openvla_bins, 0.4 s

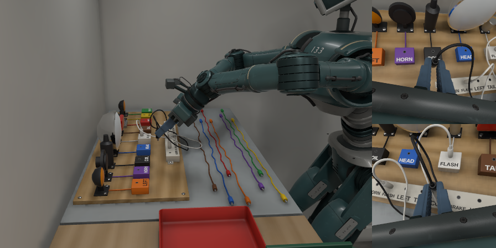R -59 2 1358, -65 76 -6, -41 -28 86, 11. L -76 23 1133, -69 64 34, 18 -30 94, 11. Base. Camera 494, 0 -95 -30

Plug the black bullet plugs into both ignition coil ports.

127 140 132 128 128 128 0 128 128 128 128 128 128 0 128 128 128
